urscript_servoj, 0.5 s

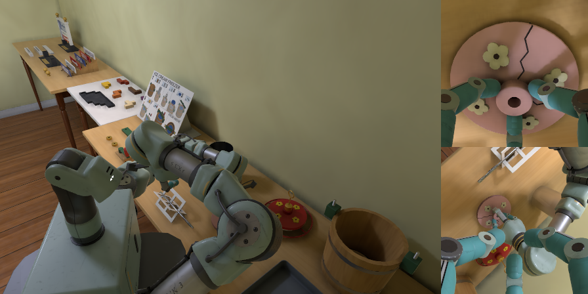R joints 124 -6 -61 115 -111 97 -131, 225 195 338, 24 52 -82, 50 66 56, 23, tips 0 -20 147, 17 10 146, -17 10 147. L joints 69 60 -63 120 131 -129 -119, 413 310 34, 0 0 -100, 74 -67 -1, 34, tips 0 25 147, 22 -12 147, -22 -13 147. Torso joints 252. Base. Camera 226 -457 869, 15 82 -56, 99 -16 2
servoj([2.1624, -0.1061, -1.0660, 2.0079, -1.9355, 1.6849, -2.2909]) # right
rq_move(213) # right
set_thumb([0.000, -0.020, 0.147]) # right
set_index([0.017, 0.010, 0.146]) # right
set_middle([-0.017, 0.010, 0.147]) # right
servoj([1.2037, 1.0475, -1.1053, 2.0944, 2.2860, -2.2430, -2.0823]) # left
rq_move(194) # left
set_thumb([0.000, 0.025, 0.147]) # left
set_index([0.022, -0.012, 0.147]) # left
set_middle([-0.022, -0.013, 0.147]) # left
set_torso([0.252])
set_base([0.000, 0.000, 0.0000])

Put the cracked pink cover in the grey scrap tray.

servoj([2.1617, -0.1050, -1.0660, 2.0087, -1.9356, 1.6847, -2.2911]) # right
rq_move(212) # right
set_middle([-0.018, 0.010, 0.147]) # right
servoj([1.3746, 0.8934, -1.2061, 2.0665, 2.3980, -2.2929, -1.9286]) # left
rq_move(224) # left
set_thumb([0.000, 0.021, 0.145]) # left
set_index([0.016, -0.010, 0.144]) # left
set_middle([-0.017, -0.009, 0.145]) # left
set_base([0.000, 0.000, 0.0001])
